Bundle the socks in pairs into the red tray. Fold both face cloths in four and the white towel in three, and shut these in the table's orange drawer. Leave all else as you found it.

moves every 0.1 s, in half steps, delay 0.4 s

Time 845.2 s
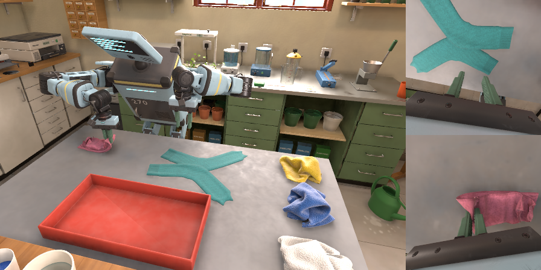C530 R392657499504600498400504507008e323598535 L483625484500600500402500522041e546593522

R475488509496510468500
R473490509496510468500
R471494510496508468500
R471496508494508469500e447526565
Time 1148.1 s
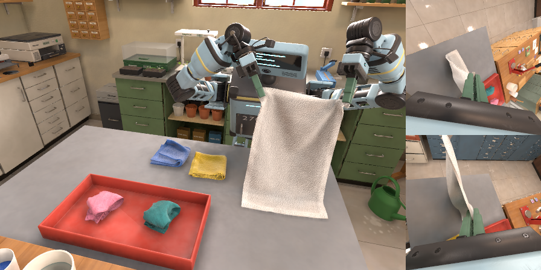C530 R550574439537576447469457415003e479584492 L611569425478585453432452445004e676576465

hold
hold
hold
hold
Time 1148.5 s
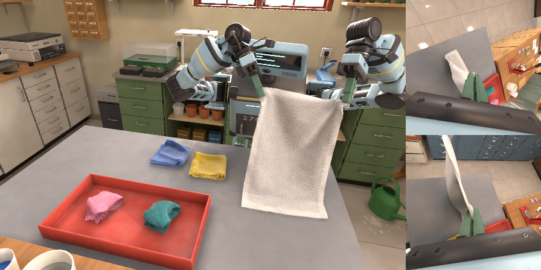C530 R550574439537576447469456415003e479584492 L610569425478585453432452445004e676576465

hold
hold
hold
hold
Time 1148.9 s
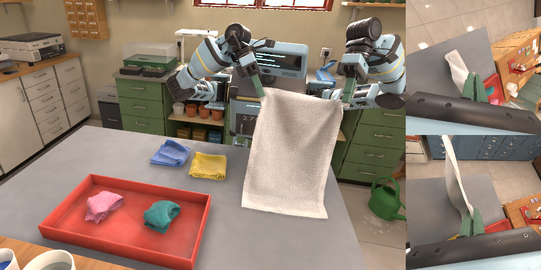C530 R550574439537576447469456415003e479584492 L610569425478585453432452445004e676576465

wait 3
R503516518508498498500 L505516517507500497500
R507534535514496497500 L509534535513500493500
R509542545518494497500 L511544545517500493500
R511546549520494496500 L509546549519500492500e522504510
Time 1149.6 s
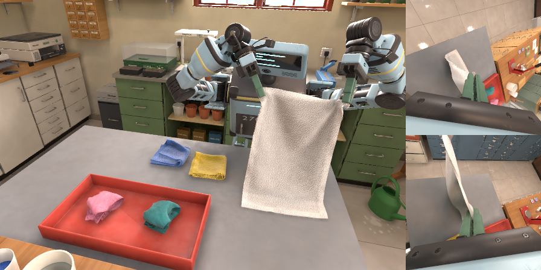C530 R550574439537576447469456415003e479584492 L610569425478585453432452445004e676576465

R511550549522494496500 L512548551519500492500e528496517
R510550551522494496500 L512548553519500492500
R510548551520494496500 L512548551521500494500
R509550549520496496500 L511548549521500494500
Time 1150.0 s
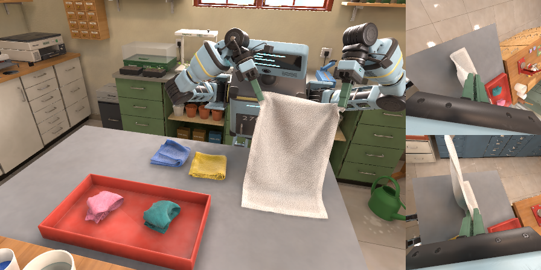C530 R552580446540580456471466411003e478588492 L612577432482590461430460441004e678578465

R509550549520496496500 L511548549519500494500
R511548549518494499500e486524503 L512550551519502494500
R512550551518494499500 L512550551521502494500
R512552551520496498500 L512552553521500494500
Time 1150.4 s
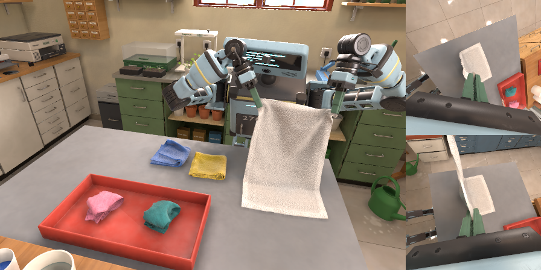C530 R554591457544584469474480406003e475594491 L614587443487596474428472436004e683579467

R510552551520496498500 L512552551521500494500e518514507
R510552551518494499500 L512552551523500493500
R510552551518494499500 L512550551521500494500
R511550549518496499500 L512550551521502494500
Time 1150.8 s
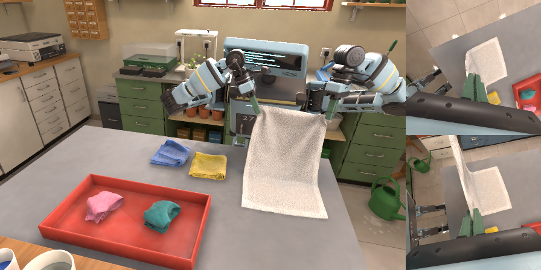C530 R556602468546587483477493403003e472600492 L617598454491599488427485434004e686584467

R511550547516496501500 L511550549521502494500
R509548545516496501500 L511548545519500494500
R508544543516496499500 L510544543517500495500
R508540539514496499500 L508540541518500497500
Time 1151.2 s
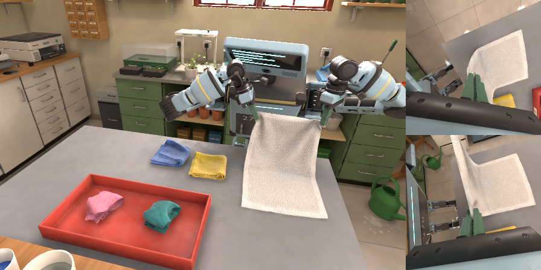C530 R559613479548588496480506402003e470608492 L619609465495600503426498432004e690588468

R507536535512496500500 L507536537516500497500
R506532529512498500500 L508532531513500495500
R503520518 L505518517
R501506506502498500500 L501506506504500499500
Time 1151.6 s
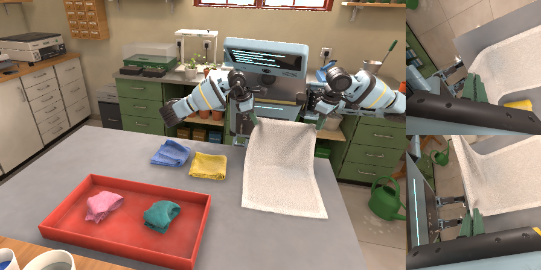C530 R561623488548588507483517403003e470614492 L621619474499599516426510433004e693593469

hold
hold
hold
hold
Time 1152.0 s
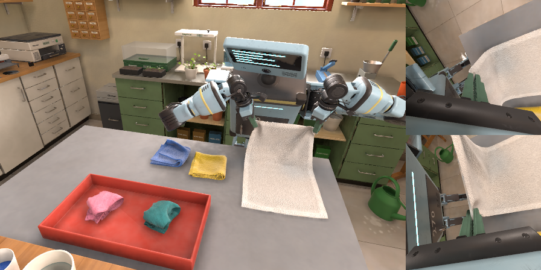C530 R562629494548587513484524404003e470619493 L623625479501597524427517434004e695597469

hold
hold
hold
hold
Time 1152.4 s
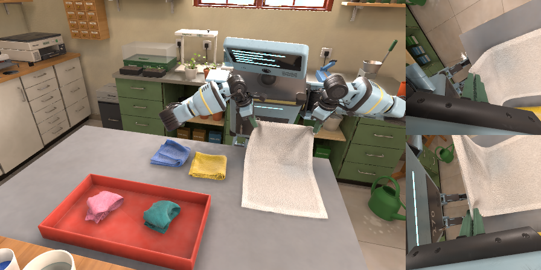C530 R562628494548587513485523404003e470619493 L622625480501597524427517434004e695597469

hold
hold
hold
hold
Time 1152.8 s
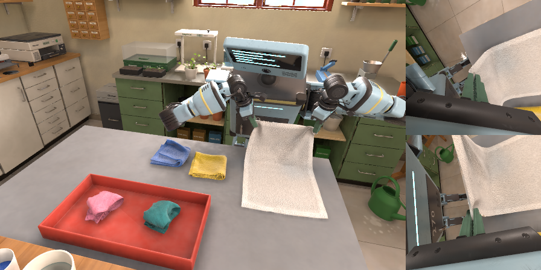C530 R562628493548587513485523404003e470619493 L622625479501597524427517434004e695597469

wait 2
R497514486502500500500 L498516488502500498500e495502497
R493530473506500501500 L495532476503498495500e495510493
R489538463509498502500 L494540469505494495500e492520489
R488538460507498503500 L494542467505494495500e494522489
R490536459507498503500 L493538465507494495500e489518488
R490532459507498503500 L491534463507494495500
R487528456509498502500 L490532459505494493500
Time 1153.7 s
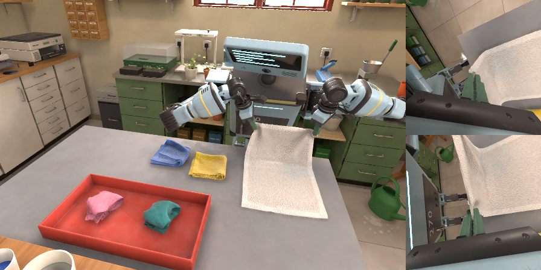C530 R561632490547587516485526405003e469623494 L622629476503597526428520434004e694599468

R487526454509498504500 L490530457505496493500
R487526454509498504500 L490528457507496495500
R487524456507498507500 L490528459507494495500e481498487
R488526460507498507500 L491530463505494495500e484490491
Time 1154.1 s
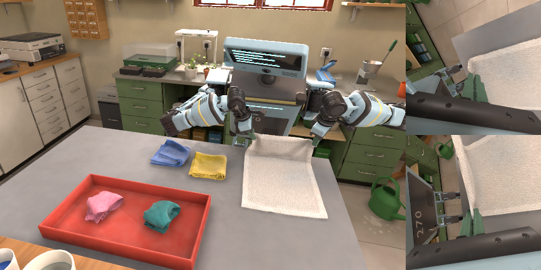C530 R559639482545587521486530406003e470627494 L620636470504595531431525432004e692602466

R489528463507498507500 L491532465505496495500e479498488
R488534468509498506500 L492534469505496495500
R490536469509496506500e513504493 L492536471505494495500
R490534471507496507500 L495536473506494497500
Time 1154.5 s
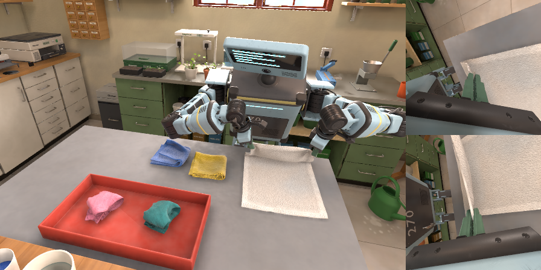C530 R556645472542587527486536408003e472629493 L618642460507593536435532431004e687604462

R492534477505498507500 L496538478506496497500
R495534483505498505500 L497536484504498497500
R495530487505498505500 L496530489504498497500
R496528491 L498528492504498497500
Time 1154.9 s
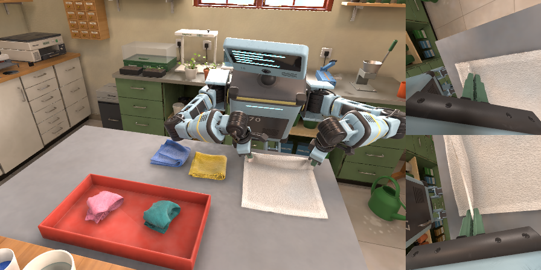C530 R553652465537586534486541410003e476630491 L616649453509591540439537430004e683605459

R497528494503500504500 L499528496504498499500
R497526496503500504500 L499526496504498499500
R497522496 L499522496
R499512496500500502500 L500512498
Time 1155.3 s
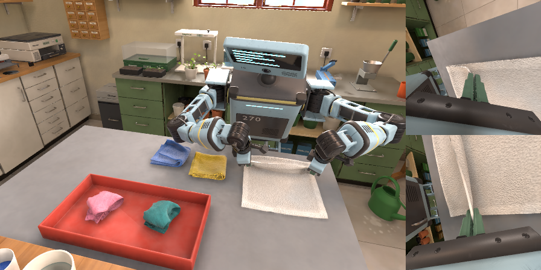C530 R552659461533587538486544411003e479632489 L615657449510590543441540430004e680609458

L500504500
R500500500
hold
L500500498500498498500
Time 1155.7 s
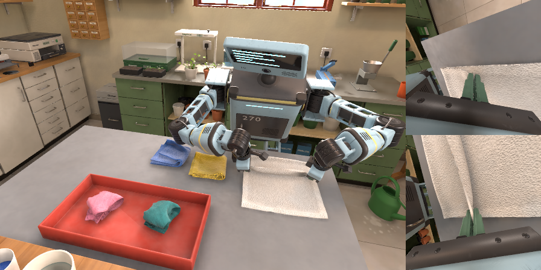C530 R551665460531587539485545412003e479634489 L615662448510588546442543430004e679612457

L501496494500496498500
L504494489500494498500
L506490487499494496500
L507490484499492494500
